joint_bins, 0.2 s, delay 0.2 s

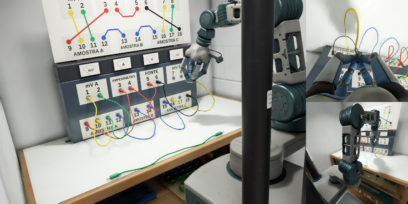R joints 90 -82 5 93 -19 57 -50, 512 -159 215, 42 12 -90, 42 85 31, 3, tips 0 -13 157, 13 0 157, 0 9 155, -9 0 156. Torso joints 582. Base. Camera -341 549 441, 83 -49 -28, -53 -84 -10

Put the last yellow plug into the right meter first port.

110 142 144 109 147 131 133 0 128 129 127 126 128 125 128 125 125 130 128 126 128 128 128 128
